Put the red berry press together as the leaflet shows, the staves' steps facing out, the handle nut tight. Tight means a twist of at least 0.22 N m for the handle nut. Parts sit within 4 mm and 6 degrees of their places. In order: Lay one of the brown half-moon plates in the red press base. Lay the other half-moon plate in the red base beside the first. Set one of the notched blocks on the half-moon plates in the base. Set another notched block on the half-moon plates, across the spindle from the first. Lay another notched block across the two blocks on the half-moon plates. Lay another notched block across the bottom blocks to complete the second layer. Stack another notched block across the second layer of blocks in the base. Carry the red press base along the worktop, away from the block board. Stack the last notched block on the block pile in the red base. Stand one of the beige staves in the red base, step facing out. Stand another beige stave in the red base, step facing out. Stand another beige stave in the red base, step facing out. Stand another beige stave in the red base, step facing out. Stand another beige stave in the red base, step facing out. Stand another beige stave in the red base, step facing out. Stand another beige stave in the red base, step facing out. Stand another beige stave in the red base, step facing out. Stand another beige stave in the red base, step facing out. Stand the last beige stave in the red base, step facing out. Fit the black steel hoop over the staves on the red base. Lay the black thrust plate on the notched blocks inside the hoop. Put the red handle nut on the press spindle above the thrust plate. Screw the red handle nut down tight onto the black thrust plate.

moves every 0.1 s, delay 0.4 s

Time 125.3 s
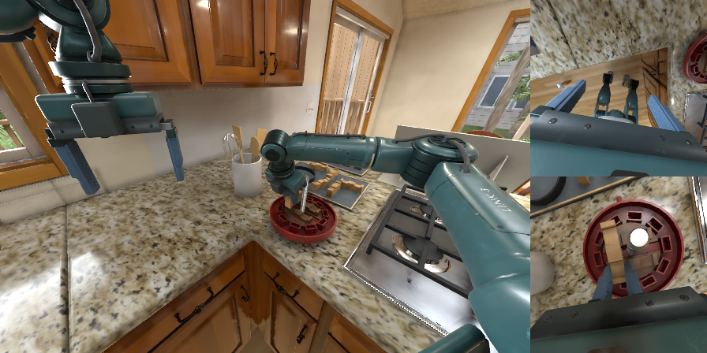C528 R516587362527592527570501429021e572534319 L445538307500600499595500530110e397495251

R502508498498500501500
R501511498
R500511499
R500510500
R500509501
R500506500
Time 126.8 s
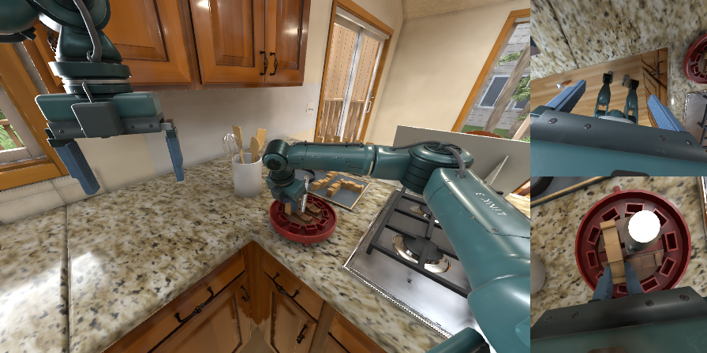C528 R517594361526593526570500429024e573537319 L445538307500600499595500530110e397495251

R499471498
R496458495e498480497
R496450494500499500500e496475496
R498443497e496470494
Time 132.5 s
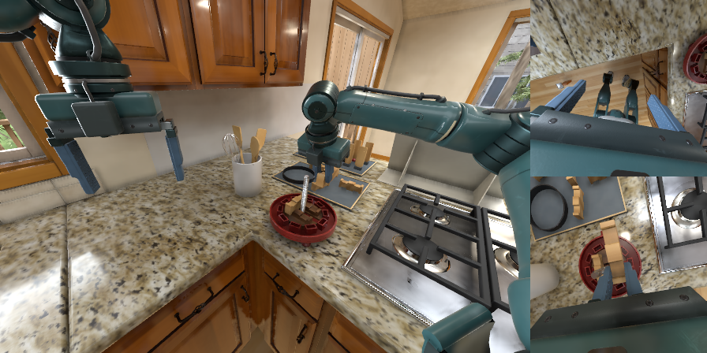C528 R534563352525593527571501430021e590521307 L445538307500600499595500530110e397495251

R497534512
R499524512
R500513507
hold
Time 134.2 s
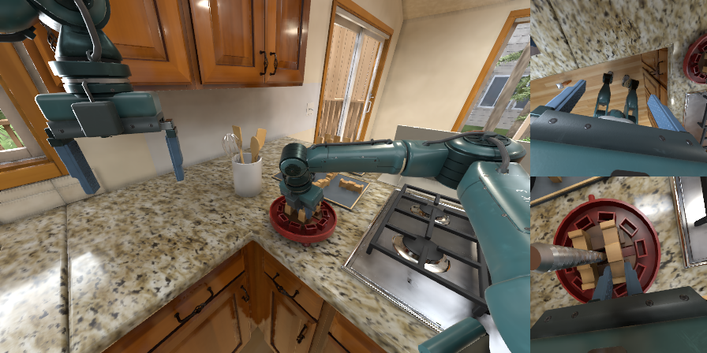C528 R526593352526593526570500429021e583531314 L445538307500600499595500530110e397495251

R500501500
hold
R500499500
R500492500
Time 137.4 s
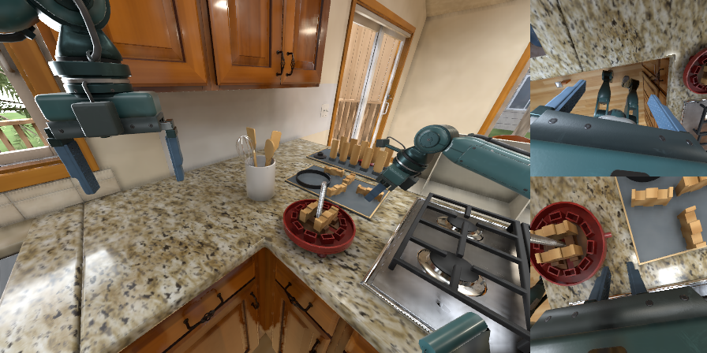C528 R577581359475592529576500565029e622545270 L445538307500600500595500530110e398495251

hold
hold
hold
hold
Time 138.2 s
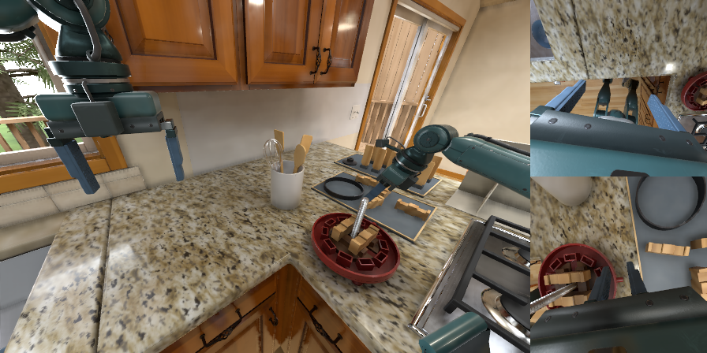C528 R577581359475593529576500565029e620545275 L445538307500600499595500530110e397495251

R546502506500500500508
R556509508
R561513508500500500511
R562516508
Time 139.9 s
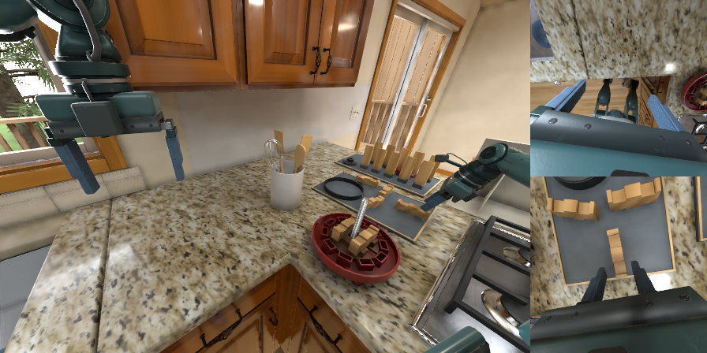C528 R632596366476593529576500565045e618545280 L445538307500600499595500530110e397495251

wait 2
R500509500499501499500
R501519499
R501521499
R501517500500501500467
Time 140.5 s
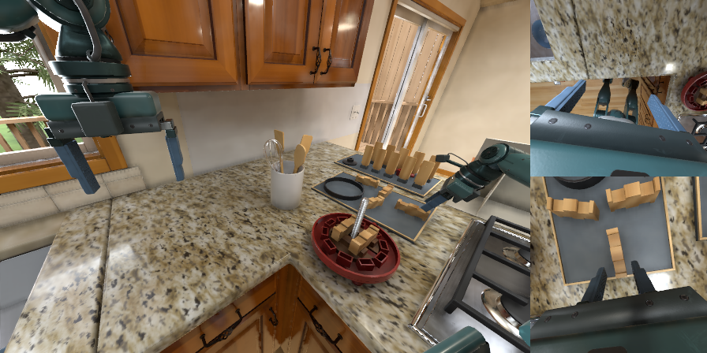C528 R632596365476593529576500565045e618545279 L445538307500600499595500530110e397495251

R501509500
R500503500
hold
hold
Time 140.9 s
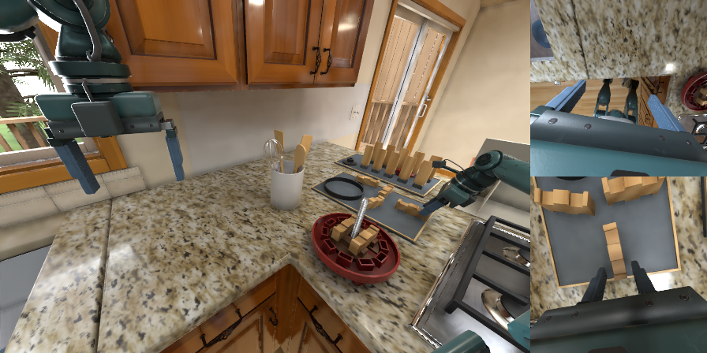C528 R633602365477593528577500564045e618546280 L445538307500600499595500530110e397495251

hold
R500499500
R500492500
R499484499
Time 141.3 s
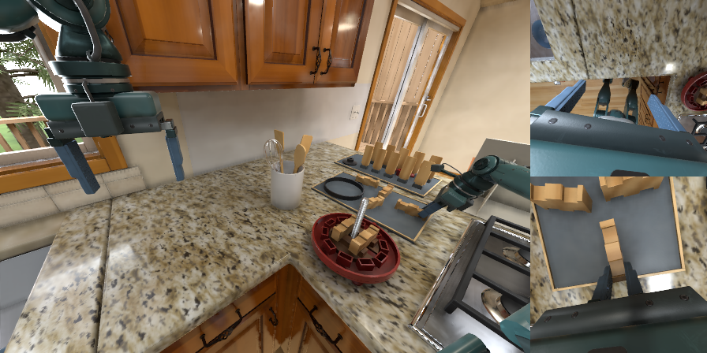C528 R633604365477593528577500564022e618546280 L445538307500600499595500530110e397495251

R495481497
R489482494
R477482488
R464480482
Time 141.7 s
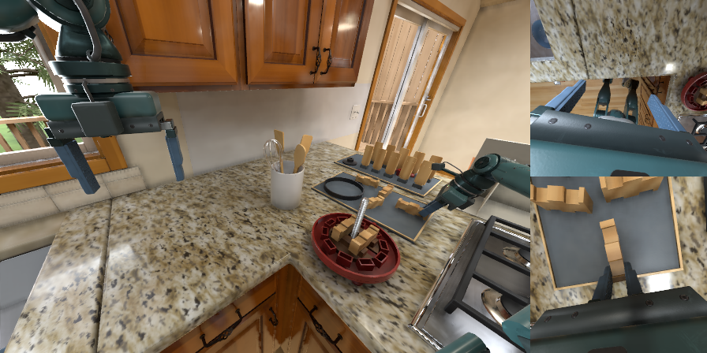C528 R633602365477593528577500564021e618546279 L445538307500600499595500530110e397495251

R455480476500501501500e510510470 Le500500500
R451482474499502501500
R448483473499502502500
R447485472499502501500
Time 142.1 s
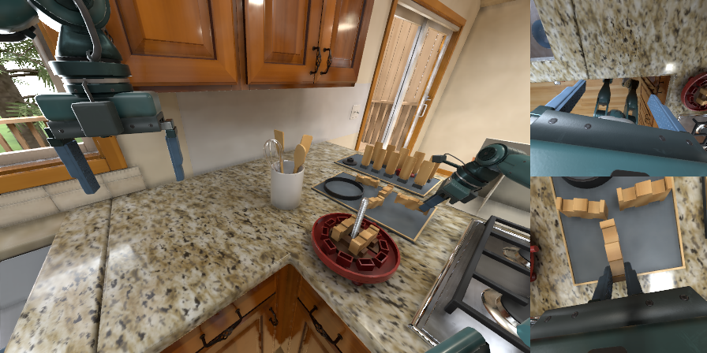C528 R625594361478593528577499563021e620546274 L445538307500600499595500530110e397495251

R447486472500502501500
R446487472500502501500
R446488472499502502500e500504496
R447491472499502502500e500504499
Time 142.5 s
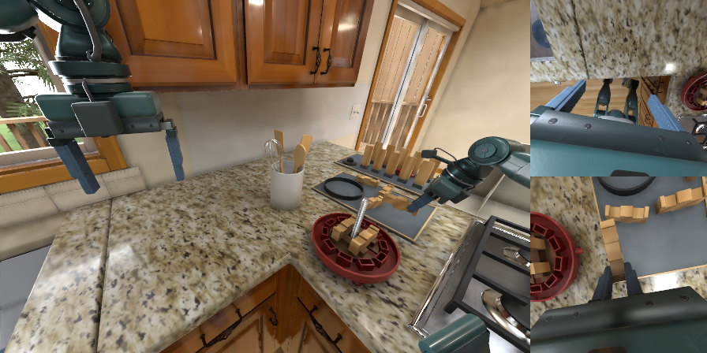C528 R605586351478593530579499561021e624550262 L445538307500600499595500530110e397495251

R452494475
R459498479
R471502486
R483506492
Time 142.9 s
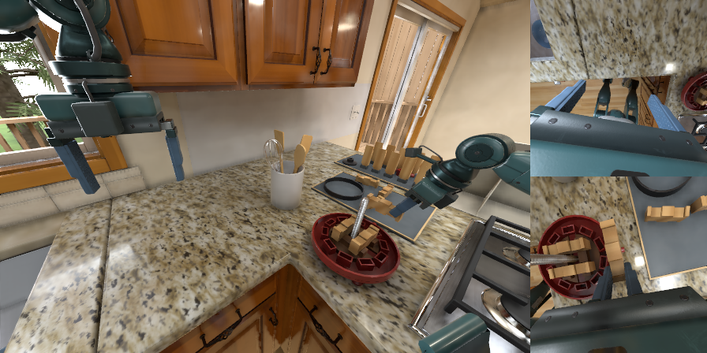C528 R580580338478593531582500557021e625552257 L445538307500600499595500530110e397495251

R493505496
hold
hold
R500500500
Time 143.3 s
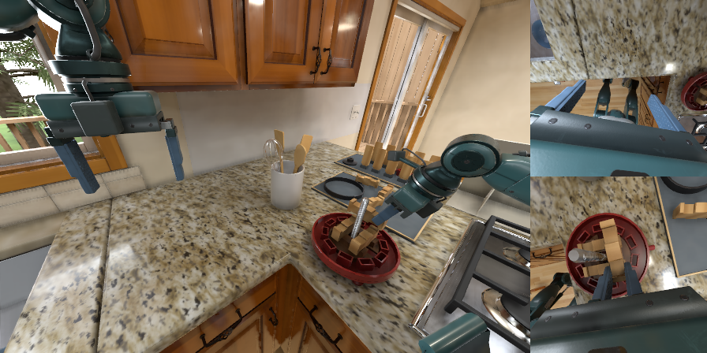C528 R567580332478592531582500557021e625551258 L445538307500600499595500530110e397495251

R500501500
R500504500500501498500
R500508499500502497500
R499509499
R500509500
R500509500
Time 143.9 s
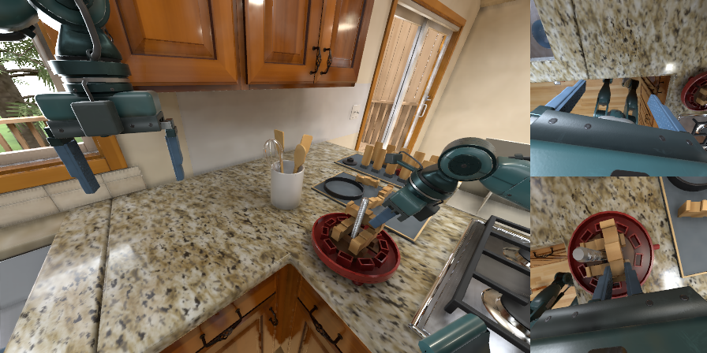C528 R566581331478592531582501558021e625551258 L445538307500600499595500530110e397494251

R500509500
R500506500
hold
hold
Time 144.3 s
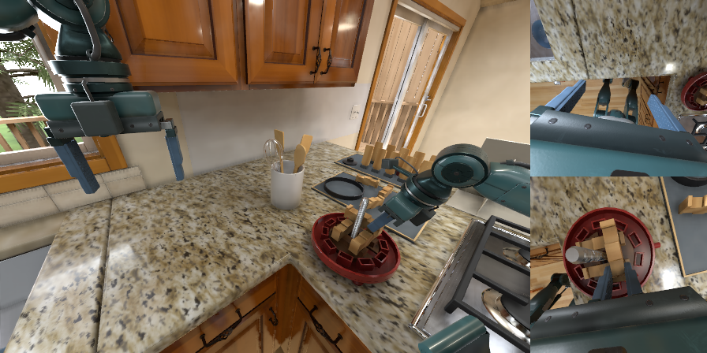C528 R566584331481593531583499556021e625550258 L445538307500600499595500530110e397495251

R500502500499500499510
R500502500499500499508
hold
hold
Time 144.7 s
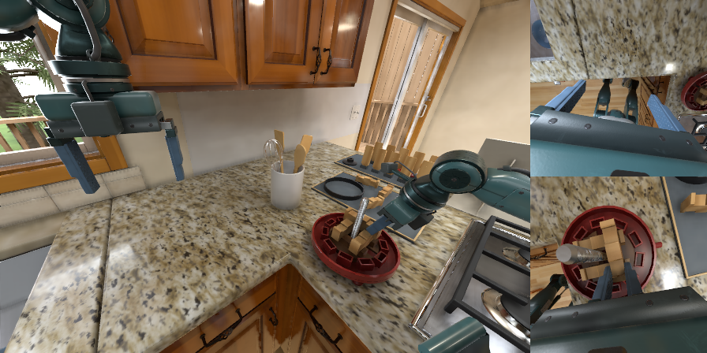C528 R566586331480593532583499556021e625550257 L445538307500600500595500530110e397495251

R500499500
R500492500
R501484500
R503480504500502500500
R505480511500505500500
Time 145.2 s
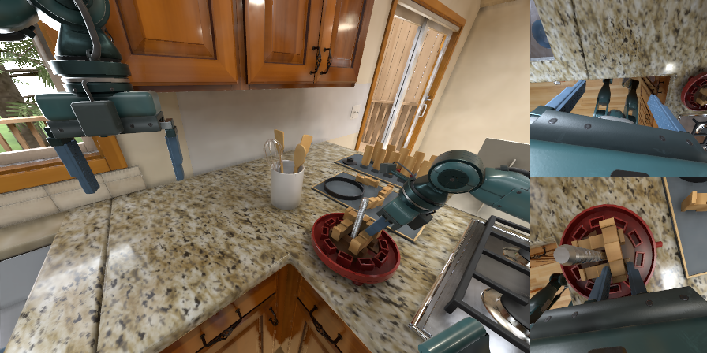C528 R566587331481593531583498556029e625550258 L445538307500600499595500530110e397495251

R511480525500516500500
R518481537499529500504
R522484544499538500500
R523489544500542500504
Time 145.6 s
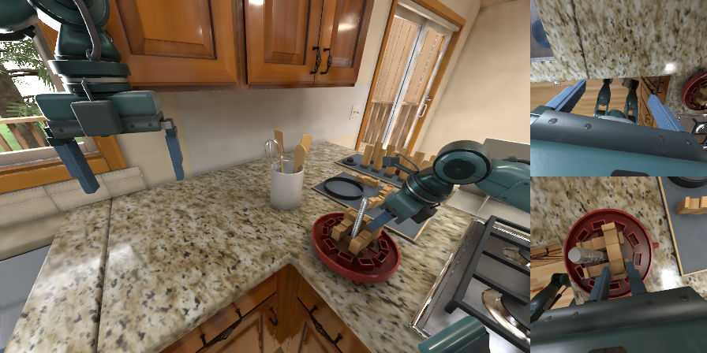C528 R567580332481593531584499554029e624549261 L445538307500600500595500530110e397495251

R522494543501545500500
R522498541501546500505e483488534
R522504540501546500500e481486534
R521510538501545499500
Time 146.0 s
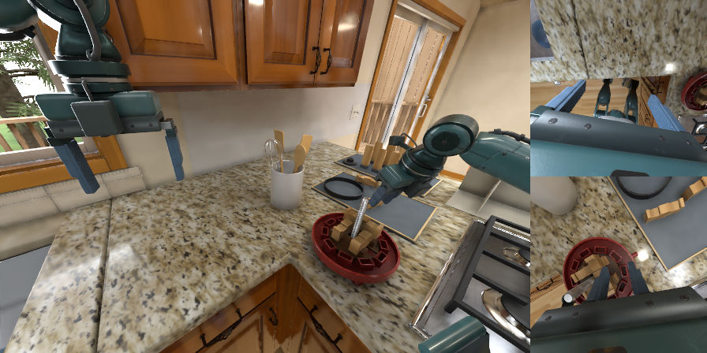C528 R573573345493593535598499521033e622546270 L445538307500600500595500530110e397494251

R520519534501543499500
R517527530501541500500
R513535523501536500500
R510540516500529499503
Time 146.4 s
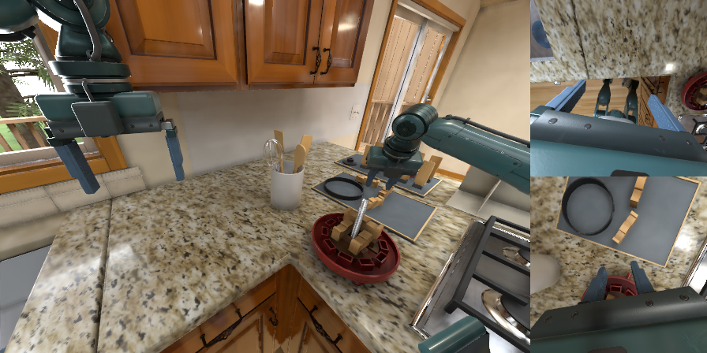C528 R582573363516593533590500456042e615541285 L445538307500600500595500530110e397495251

R506537509500517499500
R502527504501506500500
R501514501
hold
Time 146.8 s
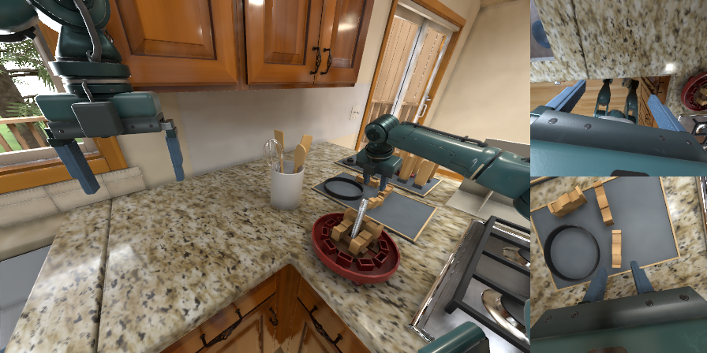C528 R589583375532593519550500414042e606540298 L445538307500600500595500530110e397495251

hold
hold
R499506500500501499500e498499502
R499513501e497499503
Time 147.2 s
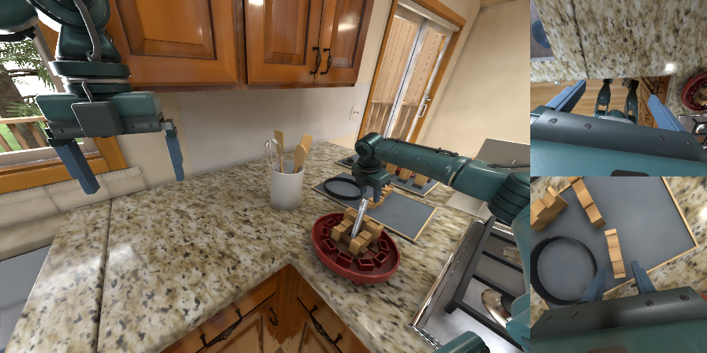C528 R591595378535593514536500407045e603543301 L445538307500600500595500530110e397495251

R500516501
R500516500
R500514500
R500511500500500500466
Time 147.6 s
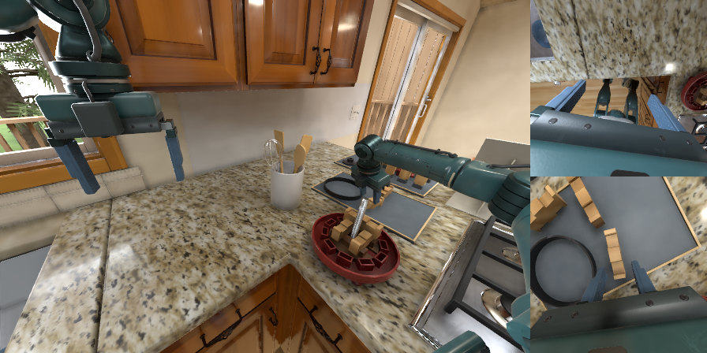C528 R591598378536592514536500407045e602542302 L445538307500600499595500530110e397495251

R500506500
R500502500
hold
hold
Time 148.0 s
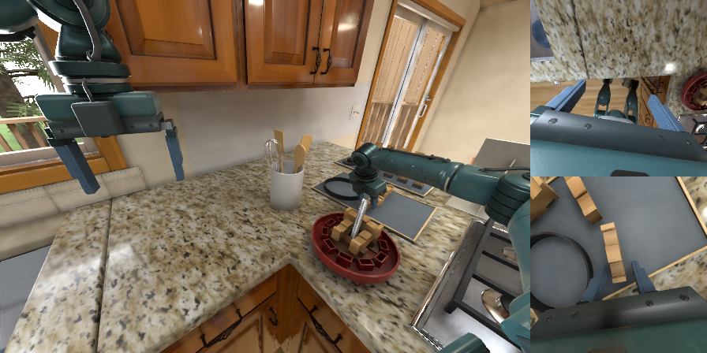C528 R591603378536592514536500407045e602544302 L445538307500600499595500530110e397495251

hold
R500499500
R500490500
R500479499
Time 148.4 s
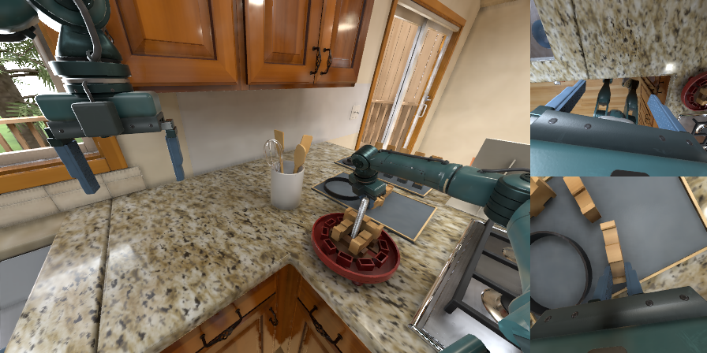C528 R591604378536592514536500407021e602544302 L445538307500600499595500530110e397495251

R499465497
R498455493
R495448485
R492447476
R490449468499497500500e511487486
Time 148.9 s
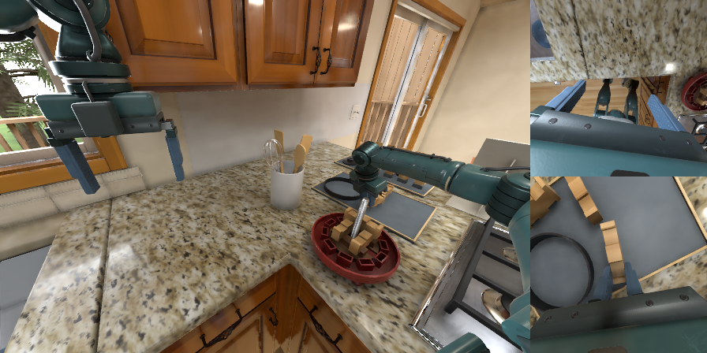C528 R591598378536592514536500407021e603542301 L445538307500600499595500530110e397495251

R487453462499490500500e514489482
R484458457499478500500
R482463454499466500500
R480469453499458500500
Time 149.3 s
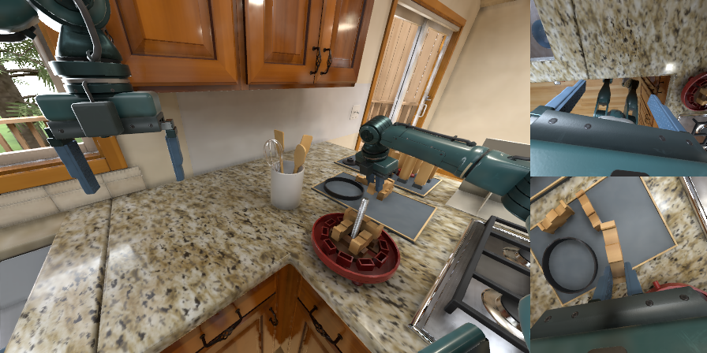C528 R589579372536592514536500407021e605539298 L445538307500600499595500530110e397495251

R479475454499454500500
R477480453499452500500
R476484452499452500500
R475489451499452500500
